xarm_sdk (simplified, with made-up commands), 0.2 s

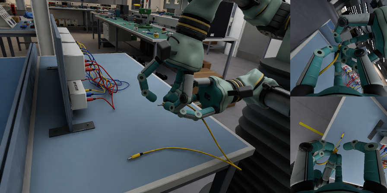R 604 -62 190, 28 -1 -96, 2 -100 2, 29, tips 0 -21 132, 18 11 133, -22 13 133. L 573 -58 188, 99 -7 -8, 8 -1 100, 3, tips 0 11 147, 9 -5 147, -6 -6 146. Base. Camera 801 231 384, -42 -79 -46, -90 43 8
right.set_servo_cartesian([603.7, -61.8, 189.5, 178.7, -16.0, 1.7])
right.set_gripper_position(173)
right.move_thumb(0.0, -20.9, 132.1)
right.move_index(18.1, 10.8, 132.6)
right.move_middle(-21.9, 12.8, 132.7)
left.set_servo_cartesian([573.1, -57.9, 188.1, 94.7, -0.1, 85.8])
left.set_gripper_position(19)
left.move_thumb(0.0, 10.7, 146.8)
left.move_index(8.8, -5.1, 146.9)
left.move_middle(-5.5, -5.6, 145.9)
base.move(0.0, 0.0, 0.0)

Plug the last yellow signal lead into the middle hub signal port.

right.set_servo_cartesian([608.6, -69.2, 204.8, 178.7, -16.1, 1.6])
right.set_gripper_position(175)
right.move_thumb(0.0, -21.7, 132.1)
right.move_index(18.0, 10.6, 132.7)
right.move_middle(-23.7, 10.1, 134.2)
left.set_servo_cartesian([573.5, -58.2, 188.4, 94.7, -0.1, 85.8])
left.set_gripper_position(0)
left.move_thumb(0.5, -2.7, 139.4)
left.move_index(-6.2, 6.3, 136.0)
left.move_middle(4.9, 5.4, 137.9)
base.move(0.0, -0.1, 0.0)
